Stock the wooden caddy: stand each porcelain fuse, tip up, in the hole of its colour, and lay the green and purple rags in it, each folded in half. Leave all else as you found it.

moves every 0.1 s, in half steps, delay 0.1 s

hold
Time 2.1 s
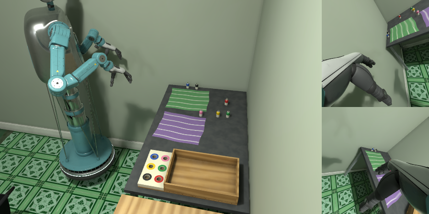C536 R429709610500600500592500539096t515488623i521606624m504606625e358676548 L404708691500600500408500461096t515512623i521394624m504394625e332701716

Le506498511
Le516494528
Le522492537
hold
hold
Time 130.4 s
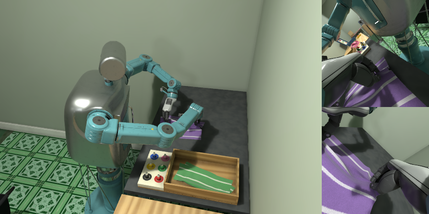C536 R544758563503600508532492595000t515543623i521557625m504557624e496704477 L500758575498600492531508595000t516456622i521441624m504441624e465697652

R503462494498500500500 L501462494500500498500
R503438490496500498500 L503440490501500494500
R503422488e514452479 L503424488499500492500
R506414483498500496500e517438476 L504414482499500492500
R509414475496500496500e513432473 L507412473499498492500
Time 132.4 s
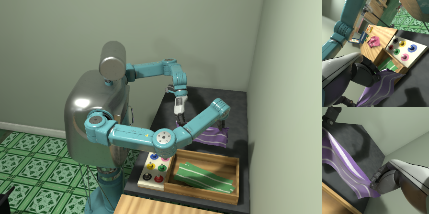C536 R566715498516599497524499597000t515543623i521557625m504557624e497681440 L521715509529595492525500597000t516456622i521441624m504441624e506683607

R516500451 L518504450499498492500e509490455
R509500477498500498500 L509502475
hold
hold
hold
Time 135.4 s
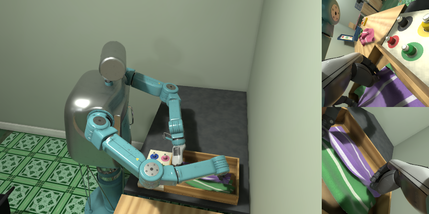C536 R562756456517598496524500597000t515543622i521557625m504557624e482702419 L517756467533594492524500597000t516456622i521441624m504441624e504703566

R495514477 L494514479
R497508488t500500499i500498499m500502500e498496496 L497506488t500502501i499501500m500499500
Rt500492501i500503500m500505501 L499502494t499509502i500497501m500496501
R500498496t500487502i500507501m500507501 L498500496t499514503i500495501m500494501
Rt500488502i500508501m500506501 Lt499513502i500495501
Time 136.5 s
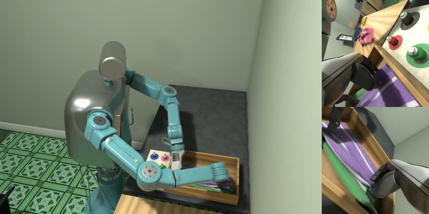C536 R560758451517598496524500597021t515529624i521565625m504565625e481702417 L516758462533594492524500597020t515471624i521436625m504435626e501705560

R500468500t500497500i500502500m500503500 L500468500t500502500i500497500m500498500
R500446500t500492500i500508500m500508500 L500446500t500508500i500492500m500492500
R500432500t500487500i500512500m500512500 L500430502t500513500i500487500m500487500
R496414498t500490500m500510500 L501416508e515450510
R487410490500504500500t500499500i501500500m501500500 L506408521500496500500t500500499i500501500m500501500e518444520
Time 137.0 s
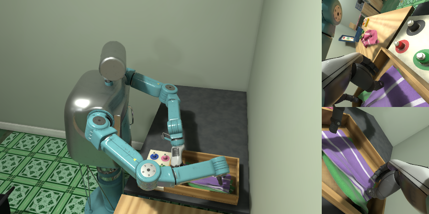C536 R561748451517598496524500597035t515522624i521572625m504572625e480698415 L515748462533594492524500597034t515478625i521428625m504428626e503700560

R466424478500508500500t500498500i500502500m500502500 L513424550500492500500t500502500i500499500m500499500e523448547
R447448468500512502500t500493500i500507500m500507500 L520448577500488500500t500507500i500493500m500494500e524460575
R438464461500516502500t500486500i500514500m500514500 L524464595500484502500t500514500i500486500m500486500e520474589
R436470459502516500500t500487500i500513500m500513500 L525470599500484502500t500514500i500486500m500486500e514482594
R434474458502516500500t500491500 L525476601502484500500
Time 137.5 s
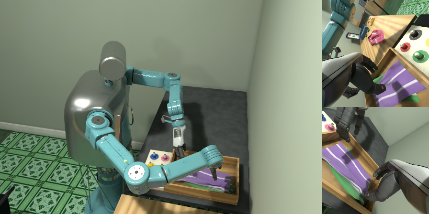C536 R551731444517598494532501595056t515512625i521582625m504582626e470691405 L519731477534594494516501599054t515488624i521418626m504418626e508688575

R434476458500516502500 L525476599502484500500
R436476459500516502500 L523476599502484500500
R442478461502514500500 L522478593500484502500
R455484471502510500500 L518484570500488502500
R472488483500506502500 L513490544502492500500
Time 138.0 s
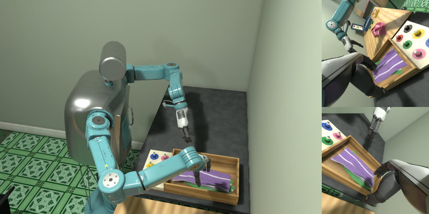C536 R534724434516598492546500589073t515503625i521590625m504590625e451687394 L525724503535594499502501600073t515497624i521409626m504409626e508685599

R487494490 L508496521
hold
R500502500500500500500 L500500500
hold
R500500500
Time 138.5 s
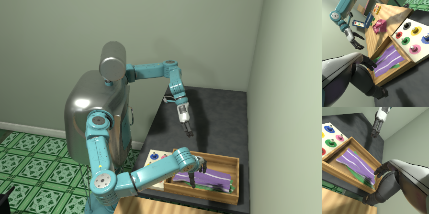C536 R530723431515598491548500588073t515503625i521590625m504590625e447686392 L527723509534594501498500600073t515497624i521409626m504409626e507685604

hold
hold
hold
hold
hold
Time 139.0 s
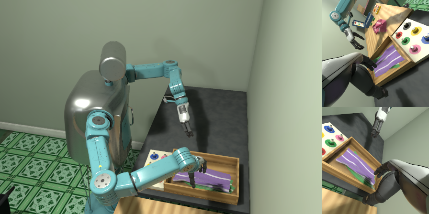C536 R530723431515598491548500588073t515503625i521590625m504590625e447686392 L527723509534594501498500600073t515497624i521409626m504409626e507685604

hold
hold
hold
hold
hold
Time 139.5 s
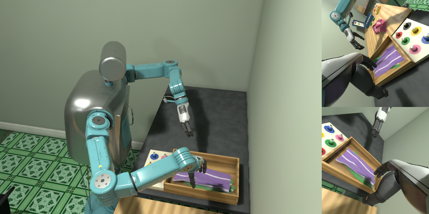C536 R530723431515598491548500588073t515503625i521590625m504590625e447686392 L527723509534594501498500600073t515497624i521409626m504409626e507685604

done
